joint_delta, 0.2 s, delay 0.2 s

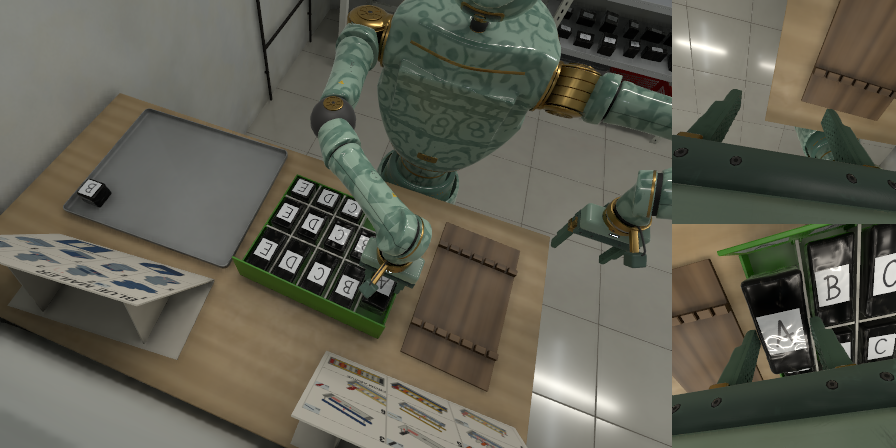R joints 105 -1 -87 50 -128 114 17, 618 -2 124, 1 0 -100, -5 -100 0, 56. L joints 147 75 -123 121 -114 114 6, 415 360 180, 0 0 -100, 0 -100 0, 89. Torso joints 227. Base. Camera 937 -20 880, -47 -15 -87, -37 93 4

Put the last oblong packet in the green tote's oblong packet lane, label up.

R493490498474500491489497 B500500500
